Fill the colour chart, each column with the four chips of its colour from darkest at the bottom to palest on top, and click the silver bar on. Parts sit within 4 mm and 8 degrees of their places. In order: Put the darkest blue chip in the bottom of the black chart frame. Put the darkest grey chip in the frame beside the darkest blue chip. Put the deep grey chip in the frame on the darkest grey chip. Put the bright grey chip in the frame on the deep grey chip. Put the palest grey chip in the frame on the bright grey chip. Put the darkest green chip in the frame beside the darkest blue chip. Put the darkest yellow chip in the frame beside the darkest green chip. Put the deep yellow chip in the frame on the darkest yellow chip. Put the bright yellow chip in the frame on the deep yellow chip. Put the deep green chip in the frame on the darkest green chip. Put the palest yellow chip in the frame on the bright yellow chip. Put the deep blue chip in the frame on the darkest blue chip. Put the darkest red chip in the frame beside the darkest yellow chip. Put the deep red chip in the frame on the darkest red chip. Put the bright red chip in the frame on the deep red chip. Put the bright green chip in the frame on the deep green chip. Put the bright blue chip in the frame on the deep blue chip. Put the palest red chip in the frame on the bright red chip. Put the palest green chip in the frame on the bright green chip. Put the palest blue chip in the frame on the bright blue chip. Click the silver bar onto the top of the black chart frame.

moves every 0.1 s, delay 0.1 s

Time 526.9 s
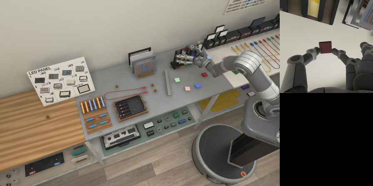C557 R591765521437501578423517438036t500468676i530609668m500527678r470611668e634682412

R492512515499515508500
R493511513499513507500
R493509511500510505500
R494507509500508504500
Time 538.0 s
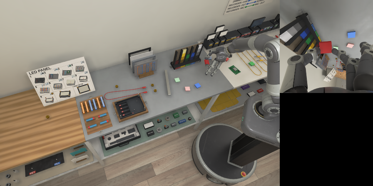C557 R635782509450583524499528404036t500468676i530609669m500528678r470610668e669660416

R481465492504508516500
R479467493504509516500
R476471493504509516500
R474474494504510515500
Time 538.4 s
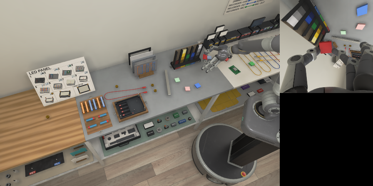C557 R626766505436567537479531407036t500468676i530609669m500528678r470610668e687654408

R473481496504509513500
R474487498504509512500
R473492501504509512500
R474498505503509511500e466505500
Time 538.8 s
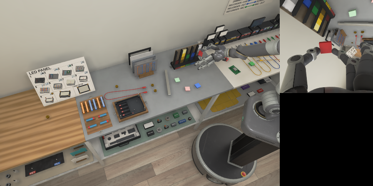C557 R614756504430551550460529413036t500468676i530609669m500528678r470610668e693653405

R474502508503509511500e452509498
R472505512505510512500e439516497
R473510517506512513500
R475514520506513513500
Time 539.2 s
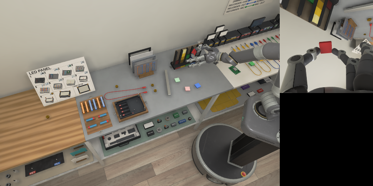C557 R602756507430537562443525421036t500468676i530609669m500528678r470610668e674656404

R478517521505513513500
R481517522506513512500
R482518523506513512500
R483519523506513512500
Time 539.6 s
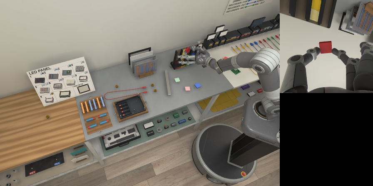C557 R593763517439519577425517436036t500468676i530609669m500528678r470610668e646671405

R485519524506513512500
R487517522506512511500
R489515519505511509500
R492513516504509507500
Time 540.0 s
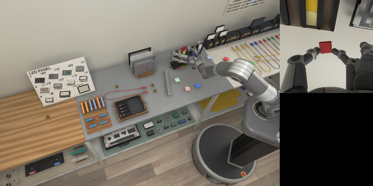C557 R586770527453503588412507453036t500468676i530609669m500528678r470610668e627690406

R494511514503507505500
R495508510502504503500
R497504505501502502500
R499501502
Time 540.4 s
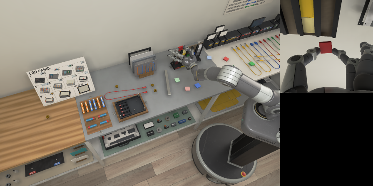C557 R584775533463496593407502463036t500468676i530609669m500528678r470610668e619701407

hold
hold
hold
hold
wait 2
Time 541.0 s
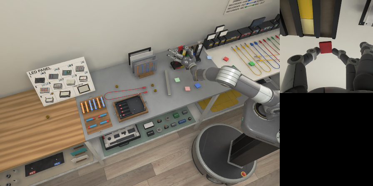C557 R583775534464495593407501464036t500468676i530609669m500528678r470610668e619702407

R500503502501499501500
R500506504
R500507503500499501500
R500505501
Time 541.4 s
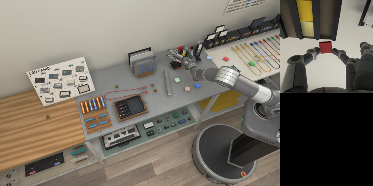C557 R583777535463494593407500463036t500468676i530609669m500528678r470610668e618704408

R499503499500500501500
R499502500499500503500
R500501501497500507500
R502501502496499511500
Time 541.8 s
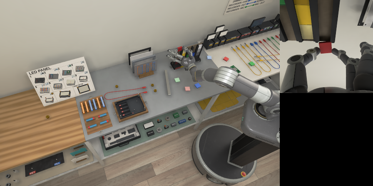C557 R583778535463494593407496462036t500468676i530609669m500528678r470610668e617706409

R502501502497499508500
R500501502
R499502502499500500500
R500504501498500500500
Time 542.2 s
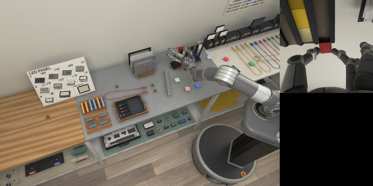C557 R583778536463494593408486462036t500468676i530609669m500528678r470610668e618705411

hold
hold
hold
hold
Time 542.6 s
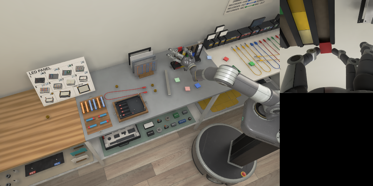C557 R583779536463496593408486462036t500468676i530609669m500528678r470610668e618705411

hold
R500501500
R500503500t500502500i500501499m500496499
Rt500501500i500501500m500499500
R500501500t500499500i500500501m500501500
R500500500t500498500i500499501m500502500
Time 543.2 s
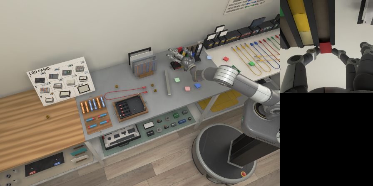C557 R583780536463496593408486462037t500468676i530610668m500528678r470610668e618706411

R500500499t500496500m500504500
R504496492498501500500t500495500i500501499m500505500
R511491484496502500500t500493500i500508494m500509500r500507495
R521488479492504501500t500495500i500511491r500511493
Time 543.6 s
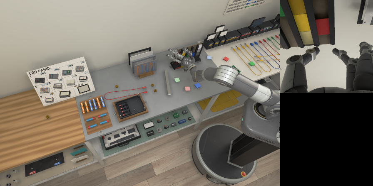C557 R584780535463497593408485463044t500464676i530609669m500531679r470610668e618704410

R530487478489506503500i500511491r500511492e527456488
R539489484486508503500i500508493r500508494
R545492492484509503500i500506496r500504496
R547495499483509503500r500503497
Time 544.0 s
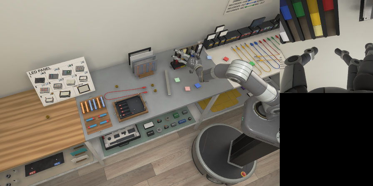C557 R597775526471510595406477474055t500460676i530621660m500538679r470622660e629687405

R548498504483509503500i500502499
R548500509483509503500r500503497
R548501512483509503500r500503497
R547503513483508503500
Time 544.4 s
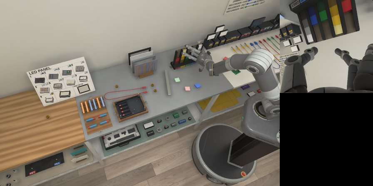C557 R618774527482533593405469493056t500460676i530625657m500539679r470620661e646671408

R546504514483508504500r500503497
R546505516483509504500r500503497
R545506517484509503500r500503497
R544507518484508503500r500506495
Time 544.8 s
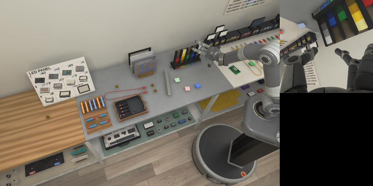C557 R639777533491555583407465514056t500460676i530624657m500539679r470619662e660664414

R544508519483508503500r500507494
R545510520483509503500r500508493
R543511519483509503500r500503497
R543512519483508504500
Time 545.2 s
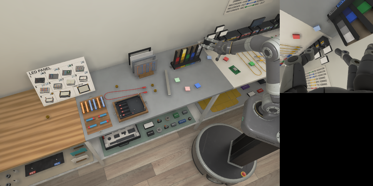C557 R659781542499573568412467534056t500460676i530624657m500539679r470624658e666663422

R543514520483508504500e503513535
R543516521484508503500
R539518520484508503500
R539521520484509504500
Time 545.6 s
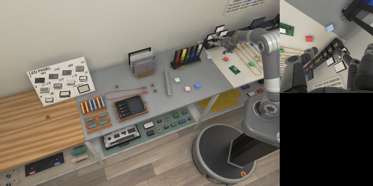C557 R678788550502588548419473552056t500460676i530624657m500539679r470624657e667669437

R539524519484509504500
R536529518484508504500
R531532517484508503500
R524533513485508503500
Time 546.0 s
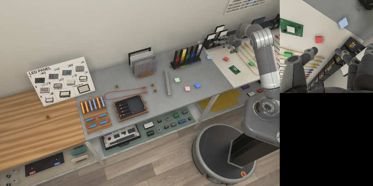C557 R694799558502597524428485567056t500460676i530624657m500539679r470624657e670683458

R516532509488507503500
R510527505492505502500
R505521503494503502500
R501514501
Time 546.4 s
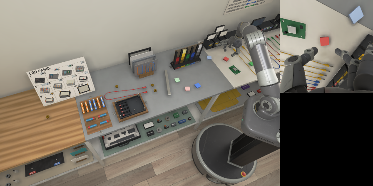C557 R703812562500600505436497576056t500460676i530624657m500539679r470624657e675700474

R501508500499501500500
hold
R500500500500500500500
hold
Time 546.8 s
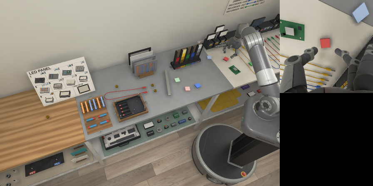C557 R703817562500600501437499578056t500460676i530624657m500539679r470624657e676704477

hold
hold
R501506500
R502513499500501500500e498508503
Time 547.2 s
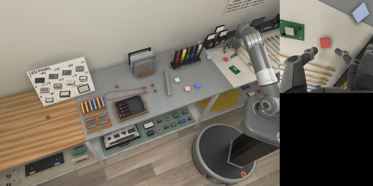C557 R703817563499600501437499578056t500460676i530624657m500539679r470624657e676704477

R502518499500502500500e497511505
R500520500t500504500m500495499
R500517500t500505500m500494499
R500513500t500505500
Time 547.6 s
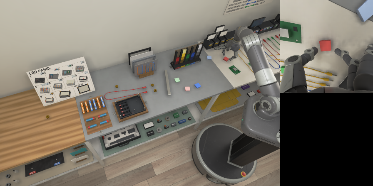C557 R703825562499600501438499579052t500461676i530624657m500536678r470624657e676708479

R500508500t500505500m500495500
R500505499t500505500m500496500
Rt500505500m500496500
R499503500t500505500m500495500
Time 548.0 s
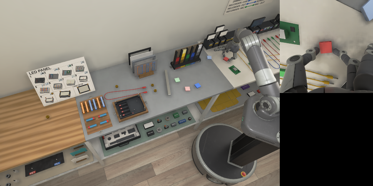C557 R704828562500600501438499579042t500466676i530624657m500531678r470624657e676710480

Rt500505500
Rt500505500m500496500
Rt500502500m500498500
Rt500504498i500498502m500494498r500496504
Rt500505499i500494505m500493498r500493506
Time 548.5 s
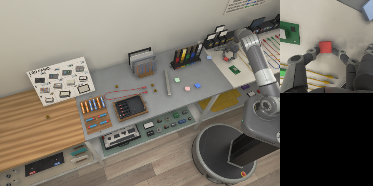C557 R704828562500600501438499579038t500467676i530624657m500528678r470624657e676711480

Rt500506499i500491507m500492498r500493506
R499501500t500506499i500491507m500494499r500492506
R498497500i500492506m500495499r500492506
R498490499502499500500t500505499i500492505m500496499r500492506
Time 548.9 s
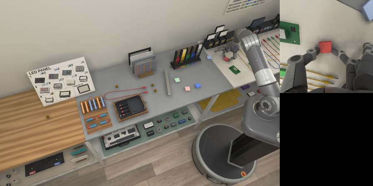C557 R704828562500600501438499579036t500468676i530615665m500527678r470616664e676711480

R496479496505498499500i500495503r500494504
R493470492508496498500t500504499i500497502r500497502
R487465486511494497500i500498501
R482463481513492496500i500499500
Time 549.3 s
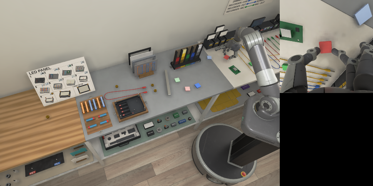C557 R701818560501599510435493575036t500468676i530609669m500527678r470609669e673701474

R476464477514491496500e483454452
R471466475515491495500e485457449
R468469474515491495500t500503499i500502499r500500499e490460447
R466471473515491495500r500501499e494465448
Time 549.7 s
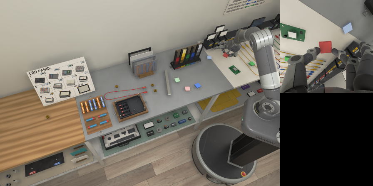C557 R690802550504594533424481563036t500468676i530608669m500527678r470609669e667680454

R464474473515491495500i500502499r500501499
R463476475515492495500m500496499
R464480477514492495500
R465483480513492496500
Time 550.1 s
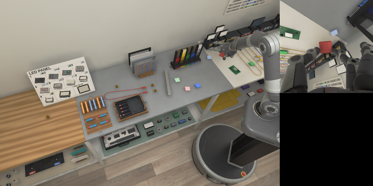C557 R674790539504584555415474547036t500468676i530609668m500527678r470610668e666666431

R465484481513492496500
R464484482513492496500
R461484482514492495500e488498469
R459484482515492495500
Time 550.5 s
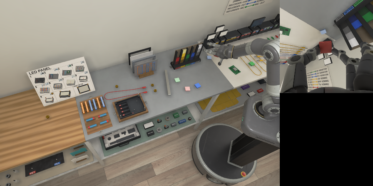C557 R658783531501571571409471530036t500468676i530610668m500527678r470610668e664662416

R457485483516492495500
R454486484516491495500
R452487486516491495500
R452487489516491495500
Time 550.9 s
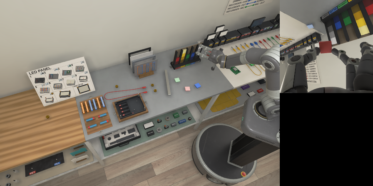C557 R639776523495552585404473511036t500468676i530610668m500527678r470610668e658663404

R451489491516491495500
R450491494517490495500e467522485
R449492497517490495500e465526489
R449495502516491496500
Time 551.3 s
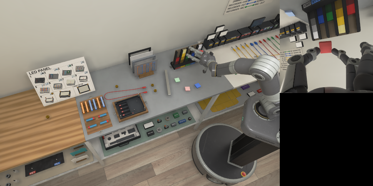C557 R618770519485531594402480491036t500468676i530610668m500527678r470610668e646670395

R449497506516491496500
R450501512516490495500
R455505517516490495500
R464510522514491496500
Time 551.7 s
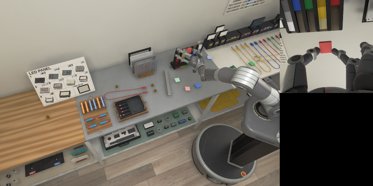C557 R595769523473510596404491474036t500468676i530610668m500527678r470610668e629686392

R473512523512493497500
R483512520508495498500
R490511516505496499500
R496507511503497499500e494513513
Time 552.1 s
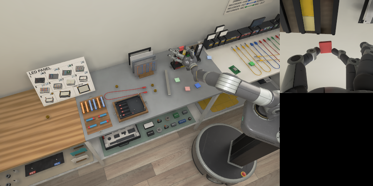C557 R584773532465496594406499465036t500468676i530610668m500527678r470610668e617704397

R499503506e498505508
Re500501503
R500500500
hold
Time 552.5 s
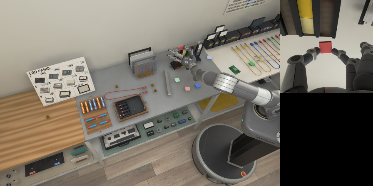C557 R583774534463495593407500463036t500468676i530610668m500527678r470610668e615708400

hold
hold
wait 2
R500503503501500500500
R500506505502499500500
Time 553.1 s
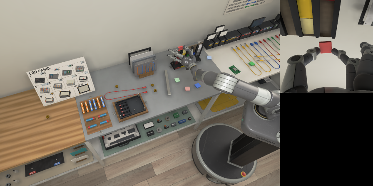C557 R583775534463495593407500463036t500468676i530610668m500527678r470610668e615708400

R500507504
R500506501
R499503499500500501500
R499502499499500503500
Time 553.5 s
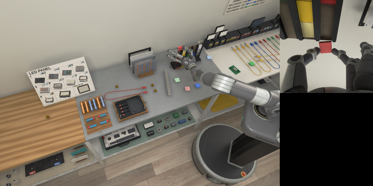C557 R583777535462493592407501462036t500468676i530610668m500527678r470610668e614711402

R501502501497500507500
R503501502496499511500
R502501502497499508500
R500501503
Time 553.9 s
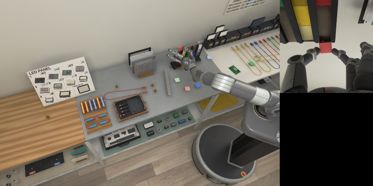C557 R584778535463493592408490462036t500468676i530610668m500527678r470610668e614711403

R499502502499500500500
R500503501498500499500
hold
hold
